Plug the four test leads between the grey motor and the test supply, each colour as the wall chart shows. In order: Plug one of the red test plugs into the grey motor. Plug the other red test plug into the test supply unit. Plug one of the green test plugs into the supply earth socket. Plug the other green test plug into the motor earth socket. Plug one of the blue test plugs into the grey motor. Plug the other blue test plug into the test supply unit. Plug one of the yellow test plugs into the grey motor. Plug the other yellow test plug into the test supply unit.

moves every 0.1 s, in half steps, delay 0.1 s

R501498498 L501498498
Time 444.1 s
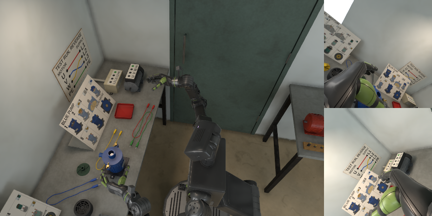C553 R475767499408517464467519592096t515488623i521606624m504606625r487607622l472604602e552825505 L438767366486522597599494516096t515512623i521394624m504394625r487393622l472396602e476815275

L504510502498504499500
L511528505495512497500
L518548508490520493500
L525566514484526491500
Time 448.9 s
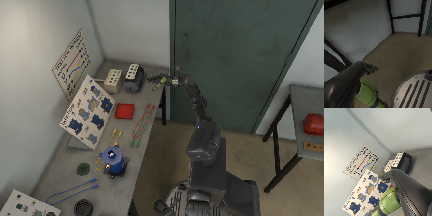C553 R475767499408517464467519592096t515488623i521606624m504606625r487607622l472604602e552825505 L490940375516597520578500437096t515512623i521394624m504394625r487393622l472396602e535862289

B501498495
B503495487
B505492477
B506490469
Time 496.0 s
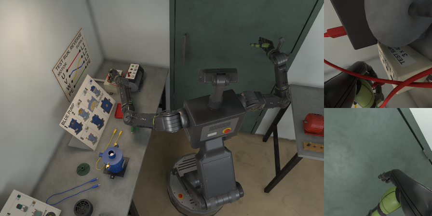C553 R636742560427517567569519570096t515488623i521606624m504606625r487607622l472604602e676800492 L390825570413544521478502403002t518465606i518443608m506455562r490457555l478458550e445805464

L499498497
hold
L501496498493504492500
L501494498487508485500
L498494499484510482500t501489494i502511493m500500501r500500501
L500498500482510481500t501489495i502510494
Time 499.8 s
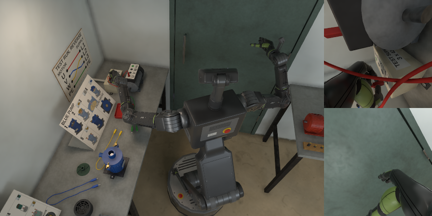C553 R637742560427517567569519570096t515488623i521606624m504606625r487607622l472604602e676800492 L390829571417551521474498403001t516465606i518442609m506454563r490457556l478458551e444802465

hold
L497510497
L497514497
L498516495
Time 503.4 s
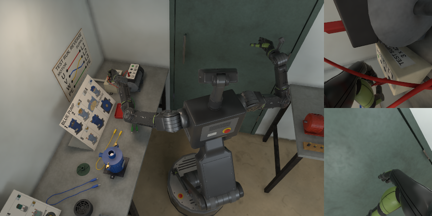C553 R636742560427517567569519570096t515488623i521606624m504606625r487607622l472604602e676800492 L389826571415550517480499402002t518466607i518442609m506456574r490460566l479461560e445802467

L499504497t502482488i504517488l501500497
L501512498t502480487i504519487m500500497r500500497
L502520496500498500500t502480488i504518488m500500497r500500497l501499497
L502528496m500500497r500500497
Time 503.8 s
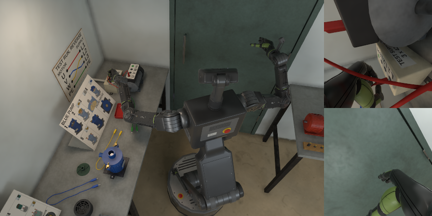C553 R637742559427517567569519570096t515488623i521606624m504606625r487607622l472604602e676800492 L388827571415550517480500402000t516464605i519443607m506456571r490460562l479461556e445803467

L499532497i504519488m500500497r500500497l500500498
L500538496m500500497r500500497l500500498
L500538496
L498534495496500498500m500500497r500499497l500499498
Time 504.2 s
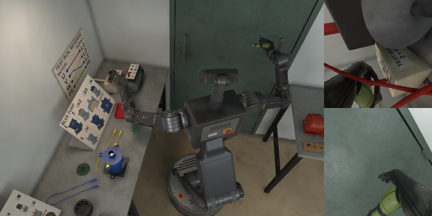C553 R637742559427517567569519570096t515488623i521606624m504606625r487607622l472604602e676800492 L389828571415549518480501402000t513463605i519443607m507456567r490460559l479460553e446803468

hold
Lm500500497l500499498
Lm500499498r499499499
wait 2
L498528495r500498499l500499500
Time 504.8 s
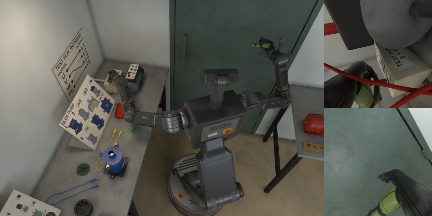C553 R637742559427517567569519570096t515488623i521606624m504606625r487607622l472604602e676800492 L389829571415549518480502402000t513463605i519443607m507455563r490458556l478459551e446803467

L498524495
L497522492
L496520489
L496522489
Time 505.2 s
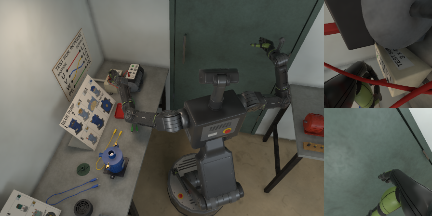C553 R637742559427517567569519570096t515488623i521606624m504606625r487607622l472604602e676800492 L389828571415550518480501402000t514463605i519443607m507455563r490457556l478458551e445804467

L496524489
L495528491
L495530491
L497526492
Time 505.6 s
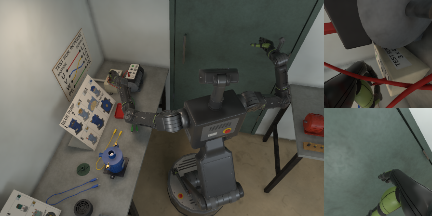C553 R637742559427517567569519570096t515488623i521606624m504606625r487607622l472604602e676800492 L389829570415550518480501402000t515463605i518443608m507455563r490457556l478458551e445804466

L497530492
hold
L497532492
hold
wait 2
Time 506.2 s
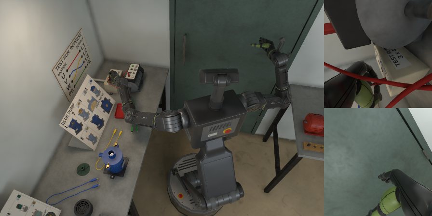C553 R637742559427517567569519570096t515488623i521606624m504606625r487607622l472604602e676800492 L389830570415549518480502402000t514463605i518443608m507455563r490457556l478458551e446804466

L496518494497500501500
L497508497
L497506497498498499500t505487493i503514492m500501502r500501502l500501501
Lt503498499i501503497m500500506r500502505l501502505
L498508495499500502500t502505501i499494500m500501510r500504507
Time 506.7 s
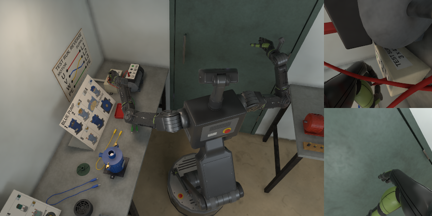C553 R637742560427517567569519570096t515488623i521606624m504606625r487607622l472604602e676800492 L388829570415550518481502402000t515464605i518443607m507456566r490458558l478459553e446804466

Lt502506502i499493501r500502507
Lt502506502i499494501l500500502
Lt501505501m499500503r500499503
Li500500499m499500503l500500502
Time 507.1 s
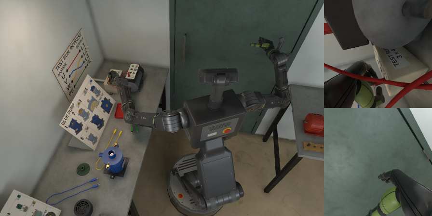C553 R637742560427517567569519570096t515488623i521606624m504606625r487607622l472604602e676800492 L388830570415549518480501402009t518471607i517435608m506457573r490460565l478460557e446805466

Li500501500r500500501
Lm500500503
L501498498t500500499l500500501
L520494494t500499499m500499502e494502489
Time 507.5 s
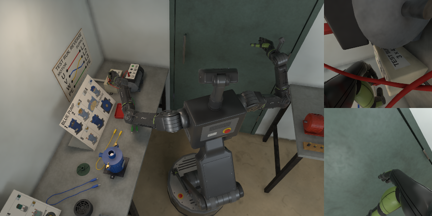C553 R637742560427517567569519570096t515488623i521606624m504606625r487607622l472604602e676800492 L389830570415549518480501402010t518472607i518436608m506457575r490460566l478460558e446805466

L538486489501500498500l500501501
L535466481500500487500t500499500m500499500
L527446475498500475500t500499500m500500499l501501501
L527430466496500470500
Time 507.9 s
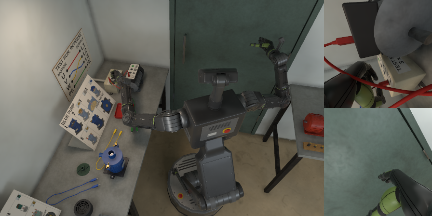C553 R636742560427517567569519570096t515488623i521606624m504606625r487607622l472604602e676800492 L396824567420557517481503402009t518470606i518436608m506456575r490460566l478461559e442803461

L530424459495502469500t499499500
L535422452494504471500
L539424445491504472500
L542428442491504476500
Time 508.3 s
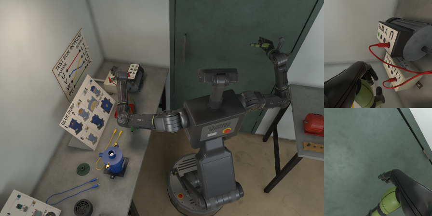C553 R636742559427517567569519570096t515488623i521606624m504606625r487607622l472604602e676800492 L404809556434574516479502402008t517470606i518436608m506457575r490460566l479461560e436796455

L542430442491502481500
L541434440490502484500
L542434438491504487500
L542432438492504488500
